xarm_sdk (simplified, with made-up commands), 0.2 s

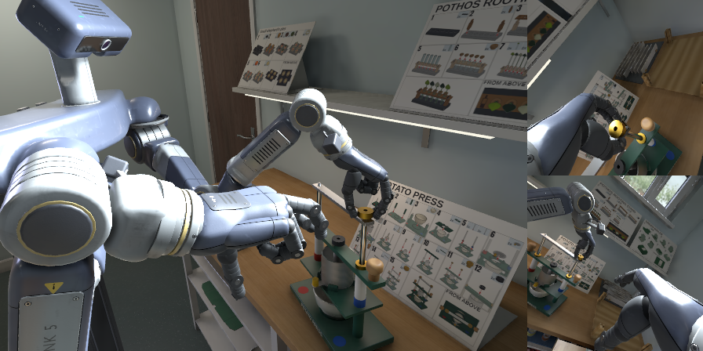R 380 -350 440, 36 24 -90, 84 34 43, 96, tips 15 -12 123, 24 105 124, 7 106 126, -10 40 66, -21 39 60. L 580 -97 352, -2 0 -100, -100 8 2, 28, tips 15 -26 124, 24 -69 125, 6 -69 125, -10 -40 64, -21 -39 58. Base. Camera 358 -678 675, 3 93 -37, 100 -6 -6
right.set_servo_cartesian([380.2, -350.0, 439.6, 154.5, -4.5, 114.4])
right.set_gripper_position(850)
right.move_thumb(14.8, -11.9, 123.0)
right.move_index(23.8, 105.3, 124.5)
right.move_middle(6.5, 106.4, 125.6)
right.move_ring(-9.8, 40.2, 65.9)
right.move_little(-21.1, 38.7, 59.8)
left.set_servo_cartesian([579.6, -96.8, 352.3, 179.1, -0.2, -94.5])
left.set_gripper_position(248)
left.move_thumb(15.0, -26.1, 124.3)
left.move_index(23.5, -69.2, 125.2)
left.move_middle(6.2, -69.2, 124.9)
left.move_ring(-9.7, -39.7, 64.0)
left.move_little(-21.2, -39.2, 57.7)
base.move(0.0, 0.0, 0.0)

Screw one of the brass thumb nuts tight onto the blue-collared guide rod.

right.set_servo_cartesian([380.3, -350.3, 439.4, 154.5, -4.5, 114.4])
right.set_gripper_position(849)
right.move_thumb(14.9, -12.0, 123.0)
right.move_index(23.8, 105.5, 124.4)
right.move_middle(6.5, 106.6, 125.6)
right.move_ring(-9.9, 40.3, 65.1)
right.move_little(-21.3, 39.1, 59.5)
left.set_servo_cartesian([579.7, -96.6, 353.5, 179.5, 0.4, -66.0])
left.set_gripper_position(237)
left.move_thumb(14.9, -27.5, 124.3)
left.move_index(23.5, -70.2, 125.2)
left.move_middle(6.2, -70.2, 124.9)
left.move_ring(-9.8, -39.8, 66.3)
left.move_little(-20.9, -39.4, 59.9)
base.move(0.1, 0.0, 0.0)
